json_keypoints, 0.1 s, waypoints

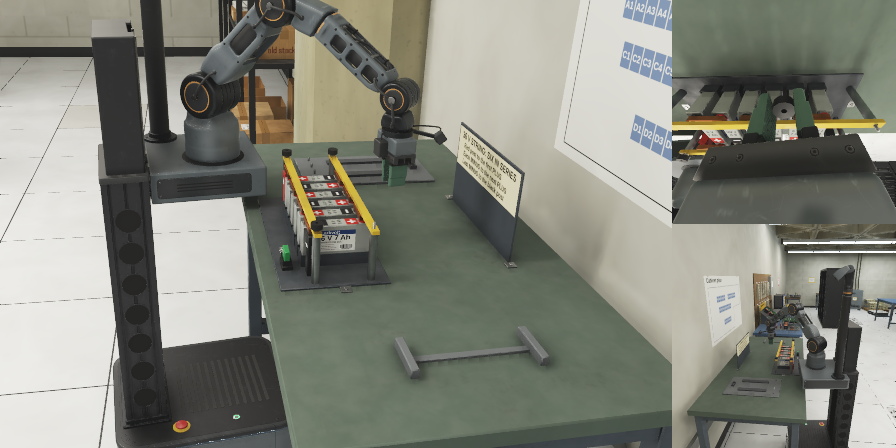R 415 -361 166, 0 0 -100, 6 -100 0, 25. Base. Camera -170 -1730 739, 28 86 -42, 95 -30 4
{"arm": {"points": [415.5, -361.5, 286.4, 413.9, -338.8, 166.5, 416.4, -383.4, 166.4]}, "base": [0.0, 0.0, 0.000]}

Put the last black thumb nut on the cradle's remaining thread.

{"arm": {"points": [359.9, -446.3, 304.3, 357.2, -436.5, 184.3, 362.3, -455.8, 184.3]}, "base": [-0.1, 0.0, -0.001]}
